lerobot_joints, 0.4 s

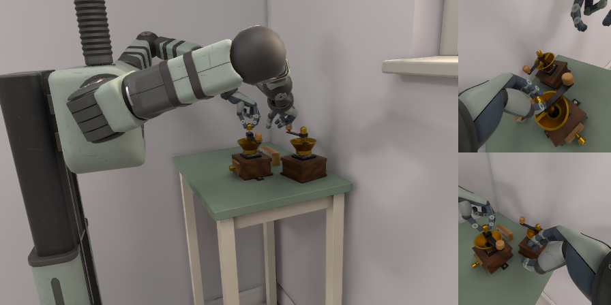R joints 109 29 74 105 28 0 -18, 494 71 204, -26 59 -76, 92 39 -1, 25, tips 13 21 104, 20 58 105, 5 58 105, -8 34 55. L joints 150 62 31 127 41 5 -30, 465 243 172, -2 -25 -97, -100 4 1, 12, tips 12 -27 104, 20 -50 105, 5 -53 105, -8 -36 47. Torso joints 759. Base. Camera 163 -906 429, 19 94 -28, 97 -21 -7
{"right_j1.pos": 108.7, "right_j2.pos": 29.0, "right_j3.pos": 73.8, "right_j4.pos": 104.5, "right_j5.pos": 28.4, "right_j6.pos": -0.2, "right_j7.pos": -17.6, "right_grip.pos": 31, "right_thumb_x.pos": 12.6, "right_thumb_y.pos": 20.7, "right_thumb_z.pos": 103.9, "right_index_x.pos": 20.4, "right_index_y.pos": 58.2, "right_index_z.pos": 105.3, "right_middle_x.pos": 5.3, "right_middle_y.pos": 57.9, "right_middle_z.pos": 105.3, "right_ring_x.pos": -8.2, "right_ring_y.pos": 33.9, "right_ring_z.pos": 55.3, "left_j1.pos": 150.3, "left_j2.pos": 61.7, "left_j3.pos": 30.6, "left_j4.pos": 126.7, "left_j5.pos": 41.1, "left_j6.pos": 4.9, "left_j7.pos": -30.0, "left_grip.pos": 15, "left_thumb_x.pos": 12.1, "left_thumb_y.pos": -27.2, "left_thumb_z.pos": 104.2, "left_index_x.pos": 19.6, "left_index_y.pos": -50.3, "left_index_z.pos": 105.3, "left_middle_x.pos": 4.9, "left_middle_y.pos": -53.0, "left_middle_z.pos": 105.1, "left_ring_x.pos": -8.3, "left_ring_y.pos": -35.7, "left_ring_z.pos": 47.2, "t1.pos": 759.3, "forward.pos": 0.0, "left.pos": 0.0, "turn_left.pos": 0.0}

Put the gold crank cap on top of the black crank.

{"right_j1.pos": 108.6, "right_j2.pos": 29.0, "right_j3.pos": 73.8, "right_j4.pos": 104.5, "right_j5.pos": 28.4, "right_j6.pos": -0.2, "right_j7.pos": -17.6, "right_grip.pos": 31, "right_thumb_x.pos": 12.7, "right_thumb_y.pos": 20.6, "right_thumb_z.pos": 104.0, "right_index_x.pos": 20.3, "right_index_y.pos": 58.1, "right_index_z.pos": 105.3, "right_middle_x.pos": 5.2, "right_middle_y.pos": 57.5, "right_middle_z.pos": 105.4, "right_ring_x.pos": -8.2, "right_ring_y.pos": 33.4, "right_ring_z.pos": 55.1, "left_j1.pos": 149.4, "left_j2.pos": 63.1, "left_j3.pos": 29.8, "left_j4.pos": 126.9, "left_j5.pos": 39.7, "left_j6.pos": 6.4, "left_j7.pos": -31.6, "left_grip.pos": 0, "left_thumb_x.pos": 13.0, "left_thumb_y.pos": -46.2, "left_thumb_z.pos": 97.3, "left_index_x.pos": 17.9, "left_index_y.pos": -39.9, "left_index_z.pos": 101.5, "left_middle_x.pos": 4.4, "left_middle_y.pos": -43.6, "left_middle_z.pos": 100.9, "left_ring_x.pos": -8.3, "left_ring_y.pos": -35.2, "left_ring_z.pos": 47.6, "t1.pos": 759.3, "forward.pos": 0.0, "left.pos": -0.1, "turn_left.pos": 0.0}
